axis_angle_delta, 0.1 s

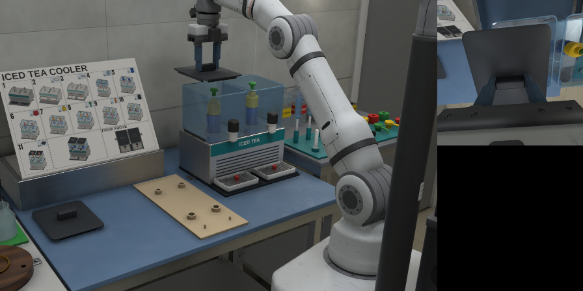R 686 -136 360, 0 1 -100, -19 -98 -1, 49. Camera -405 960 691, 64 -68 -35, -72 -69 2

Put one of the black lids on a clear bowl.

position: 1.0 -3.5 -1.6; rotation: -0.95 -0.25 -0.19 0.2; gripper: 3.9
